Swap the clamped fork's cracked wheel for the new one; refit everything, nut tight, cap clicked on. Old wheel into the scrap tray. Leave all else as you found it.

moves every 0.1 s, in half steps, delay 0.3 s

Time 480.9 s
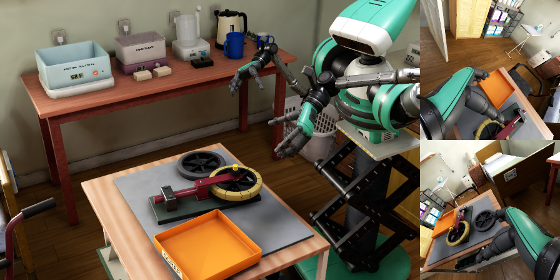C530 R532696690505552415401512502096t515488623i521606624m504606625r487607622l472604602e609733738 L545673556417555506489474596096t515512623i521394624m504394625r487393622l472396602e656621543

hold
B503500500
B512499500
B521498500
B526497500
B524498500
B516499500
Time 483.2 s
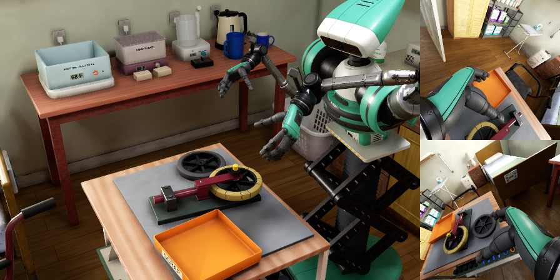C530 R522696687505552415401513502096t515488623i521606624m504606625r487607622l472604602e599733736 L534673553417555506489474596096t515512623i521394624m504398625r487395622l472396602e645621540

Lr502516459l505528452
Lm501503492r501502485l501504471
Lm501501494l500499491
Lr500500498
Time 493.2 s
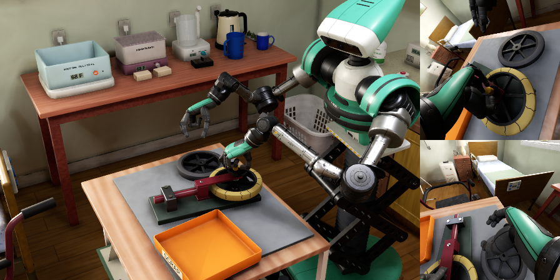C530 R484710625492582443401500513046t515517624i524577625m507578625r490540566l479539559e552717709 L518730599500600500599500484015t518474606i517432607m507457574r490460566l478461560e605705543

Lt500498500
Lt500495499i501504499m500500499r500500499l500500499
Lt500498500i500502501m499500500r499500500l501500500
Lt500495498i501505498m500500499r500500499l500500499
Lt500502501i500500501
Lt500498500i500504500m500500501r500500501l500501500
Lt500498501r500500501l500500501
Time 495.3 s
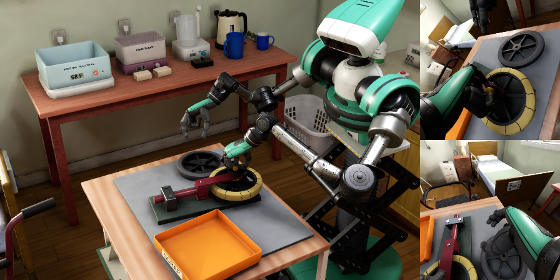C530 R483710625492582443401500513047t515516624i523578625m506578625r490540566l479539559e552717709 L518730599501600500599499484003t518466607i518439609m506457568r490460560l479461554e605705543

L500484500
L498486499t502479486i505521485m500499498r499499499l500499499
hold
hold
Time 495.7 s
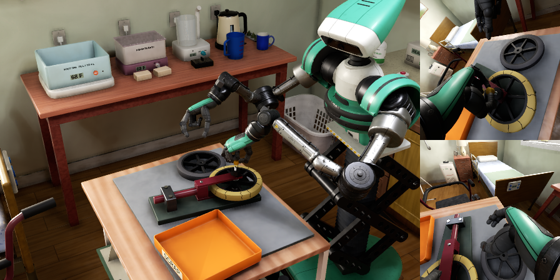C530 R484709625492582443401500513047t515516624i523578625m506578625r490540566l479539559e552717709 L518724599500600500599500484003t518466607i518439608m506457565r490460558l479460552e604703543

Lm500499499r500499499l500499499
hold
hold
Lr500498499
hold
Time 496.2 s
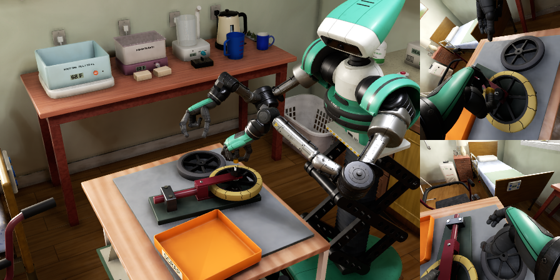C530 R484710625492582443401500513047t515516624i523578625m506578625r490540566l479539559e552717709 L518722599500600500599500484004t518466606i518439608m506455563r490458556l478458551e603703543

L502498501
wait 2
L513500487t502481488i504520486
L530502472t502485491i504516489
L550506454500494500500t501487493i503514491
L563512444500486500500t501489494i502512493
L572520437500478500500t500490495i502511494e587490452
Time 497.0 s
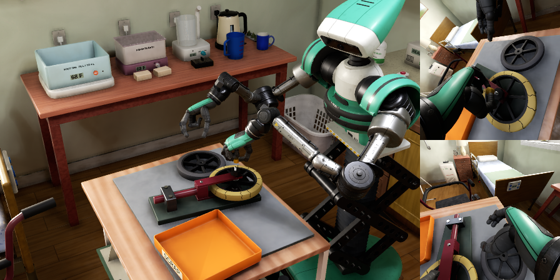C530 R483710625492582443401500513047t515516624i523578625m506578625r490540566l479539559e552717709 L519722598500600500599500484004t518466606i518439608m506455563r490457556l478458551e604703542

L573530436500474500500t501491495i501510494
L567538439500472500500t501492496i502509495
L557544449500474500500
L541550463498484499500
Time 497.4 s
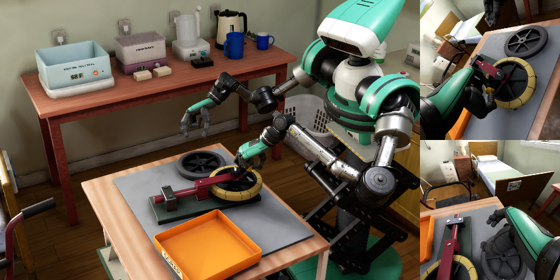C530 R484710625492582443401500513047t515516624i523578625m506578625r490540566l479539559e552717709 L531725587500600500600500492005t518467606i518440608m506455563r490457556l478458551e618702533

L525554476t500493497i501508496
L512560489
L503560495
L501562498
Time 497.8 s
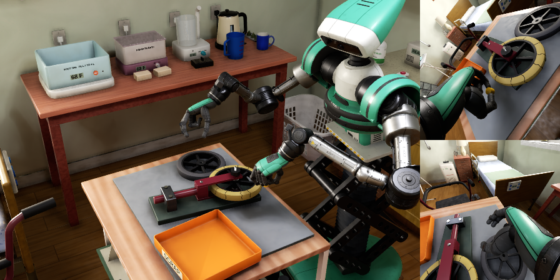C530 R484709625492582443401500513047t515516624i523578625m506578625r490540566l479539559e552717709 L542734577499600500600501509005t518467606i518440608m506455563r490457556l478458551e635699528

L500560500t501493497
L500556500
L500546500i501507496
L500530500
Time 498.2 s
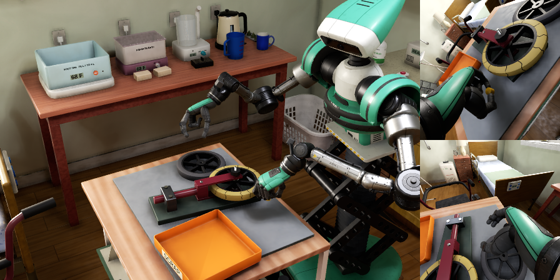C530 R484710625492582443401500513047t515516624i523578625m506578625r490540566l479539559e552717709 L544746575500600500600500509005t517467606i518440608m506455563r490457556l478458551e639701528

L500514500t501495498i501506497
L500506500t500498499i500502499
Lt500501500i500499500
Lt500502500i500499500
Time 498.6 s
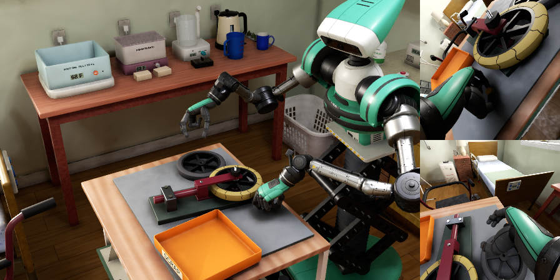C530 R484710625492582443401500513047t515516624i523578625m506578625r490540566l479539559e552717709 L544756575500600500600500509005t518467606i518440608m506455563r490457556l478458551e640704530

Lt500503501i500499500
Lt500503501i500498500
Lt499506500i499494499m500501502r500501501l500501501
Lt499504500i499494500m500501505r500501502
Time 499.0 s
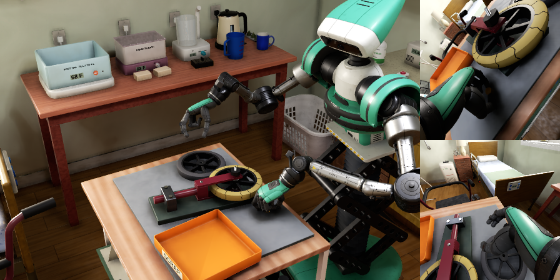C530 R484709625492582443401500513047t515516624i523578625m506578625r490540566l479539559e552717709 L544757575500600500600500509007t518468606i518438608m506455563r490457556l478458551e640705530

Lm500500506r500502506l501502505
Li500499500m500500506r500501504l501501503
Lm500500506r500502507l501501506
Lm500501505r500501505
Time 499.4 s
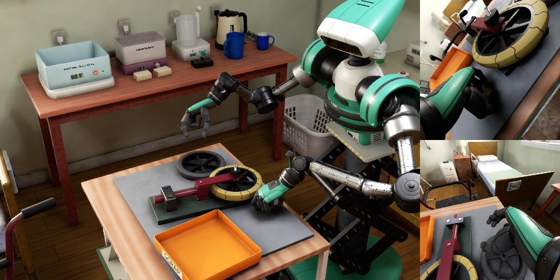C530 R484710625492582443401500513047t515516624i523578625m506578625r490540566l479539559e552717709 L544757575500600500600500509015t517474607i517433607m506456565r490458557l478459551e640705530

Ll500501504
Lt500500499r500500502l500500502
Lm500500501l500500501
L502496501
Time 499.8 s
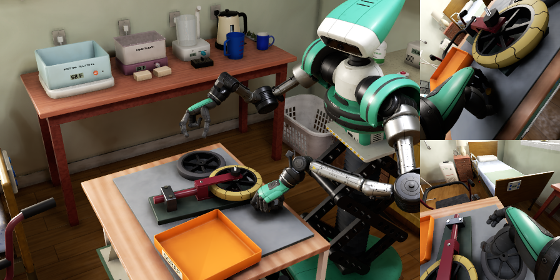C530 R484710625492582443401500513047t515516624i523578625m506578625r490540566l479539559e552717709 L544757575500600500600500509015t517474607i517432608m506456572r490460564l479460557e640705530

L502478501
L500456500
L498430499e492474487
L498414496500498500500e488468485
L497420491503498499500
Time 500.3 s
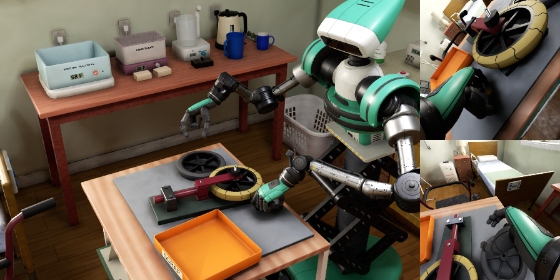C530 R484710625492582443401500513047t515516624i523578625m506578625r490540566l479539559e552717709 L544755575500600500600500509015t517474606i517432608m506456574r490460566l478461559e640704530

R503500499 L494438487506496502500t500503500i500497500
R515500488507496500500 L495456482517490507500t499505500i499495500
R531502475517494499500 L494466480527484510500i499495500
R548502460526490500500 L494474477531482511500
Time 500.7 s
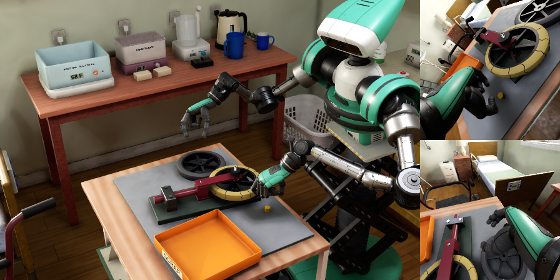C530 R484709625492582443401500513047t515516624i523578625m506578625r490540566l479539559e552717709 L544740574499600500599501510015t517474606i517432608m506456574r490460566l478461559e638699527

R558506452531486501500 L492474476531482511500
R564508446533484500500 L492476476533482512500
R566508447534486499500 L491476473533480512500
R566506447534486499500 L493476471533480512500
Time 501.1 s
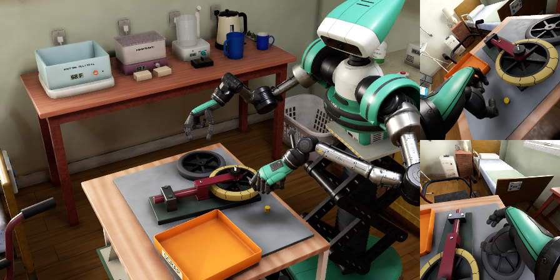C530 R489710621494587452400499510047t515516624i523578625m506578625r490540566l479539559e550715706 L542732571493599515598504520022t516479606i516427608m506456574r490460566l478461559e644694525

R566506447534486499500e484472441 L491476470533480512500
R564508446533484500500e479458448 L490478472531482511500
R562512450532486499500e477448454 L490478472530482513500
R551522459527488499500e483454465 L491478473532480514500
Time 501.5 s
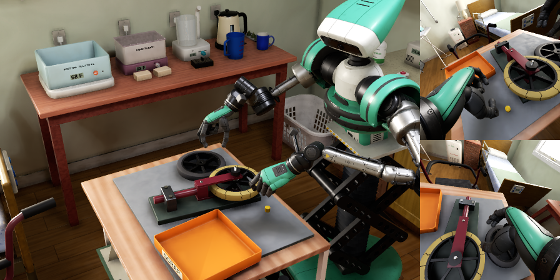C530 R502712611498596473400498499047t515516624i523578625m506578625r490540566l479539559e547711695 L540727566481592536594506534023t516479606i516427608m506456574r490460566l478461559e651688523

R539534470520490499500e489468476 L492480476533480512500
R521538483e492480495 L492482476529482510500
R508532491503498499500e491486506 L491482477525486509500
R501520498e493492507 L494488487516490505500
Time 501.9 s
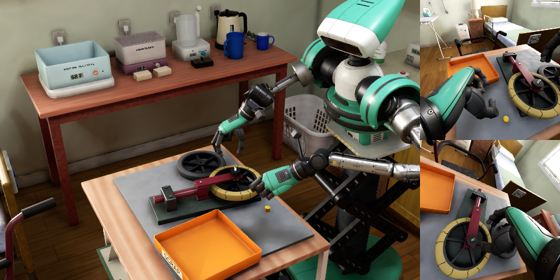C530 R515715602499600495401499489047t515516624i523578625m506578625r490540566l479539559e543702685 L537722560468579552588505548023t516479606i516427608m506456574r490460566l478461559e656681523

hold
hold
hold
hold
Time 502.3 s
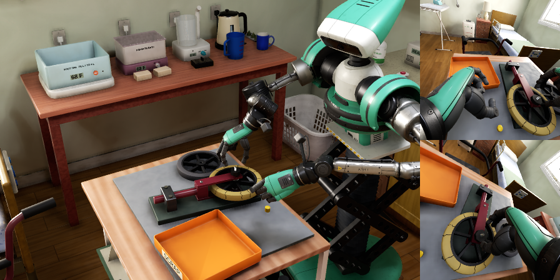C530 R518722599500600500401500486047t515516624i523578625m506578625r490540566l479539559e542699685 L535718557458567561582500557023t516479606i516427608m506456574r490460566l478461559e659677523

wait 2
R503512499e497494505
R506524499e495490508
R506532499e497496508
R506532499t500502500i500498500m500498500
